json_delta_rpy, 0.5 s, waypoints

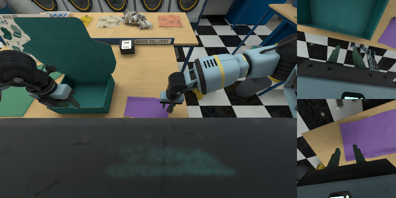R 382 -114 39, 0 1 -100, 6 100 1, 40. L 325 338 170, 0 0 -100, -1 -100 0, 41. Base. Head 0 60. Camera 130 0 561, 50 0 -87, 0 -100 0

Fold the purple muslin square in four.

{"right": {"position": {"x": 0.2, "y": 0.5, "z": -5.5}, "rotation": {"roll": 0.2, "pitch": 0.0, "yaw": -1.0}, "grip": 0.34}, "left": {"position": {"x": 0.0, "y": 3.0, "z": 0.0}, "rotation": {"roll": 0.2, "pitch": 0.0, "yaw": -0.4}}, "base": {"forward": 0.0, "left": 0.1, "turn_left": 0.0}}
